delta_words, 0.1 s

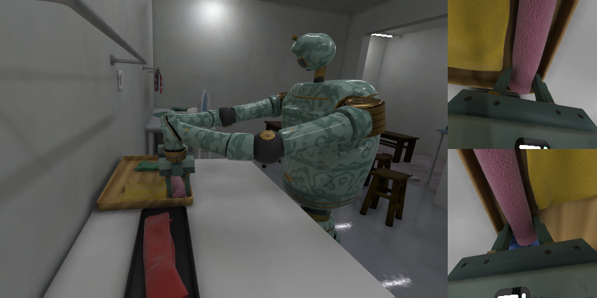R -179 355 883, 4 100 0, -97 4 -23, 45. L -131 354 724, 7 100 2, 97 -8 23, 45. Base. Camera 386, 1 26 97, 100 -6 0

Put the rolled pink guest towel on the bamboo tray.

R left 1 up 1 tipaway 0 open 11 L left 1 up 2 tipaway 0 open 11 B500500500
